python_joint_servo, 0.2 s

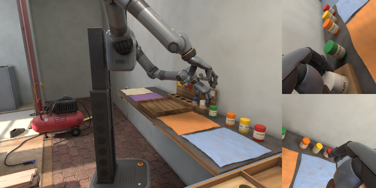R joints 15 138 -52 123 -31 10 151, 442 -416 1056, 0 0 -100, 100 0 0, 96, tips 17 -13 122, 29 106 123, 6 107 125, -13 40 67. L joints 35 13 -53 88 16 -62 10, 583 -75 871, 19 15 -97, -64 77 0, 38, tips 17 -17 124, 26 -72 125, 6 -71 125, -14 -42 56. Torso joints 710. Base. Camera 190 -1204 1218, -2 97 -25, 100 2 -1
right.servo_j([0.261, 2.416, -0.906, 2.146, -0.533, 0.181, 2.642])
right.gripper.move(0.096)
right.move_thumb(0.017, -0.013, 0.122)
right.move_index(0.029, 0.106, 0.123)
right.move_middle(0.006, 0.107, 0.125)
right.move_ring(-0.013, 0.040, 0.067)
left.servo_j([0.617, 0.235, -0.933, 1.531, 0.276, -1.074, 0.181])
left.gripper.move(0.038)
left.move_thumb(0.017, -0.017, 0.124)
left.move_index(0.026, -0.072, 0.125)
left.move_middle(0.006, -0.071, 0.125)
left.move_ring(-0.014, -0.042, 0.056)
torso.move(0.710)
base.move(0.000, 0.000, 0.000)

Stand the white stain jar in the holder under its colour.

left.gripper.move(0.041)
left.move_thumb(0.017, -0.016, 0.124)
left.move_index(0.026, -0.075, 0.125)
left.move_middle(0.006, -0.074, 0.125)
left.move_ring(-0.013, -0.042, 0.057)
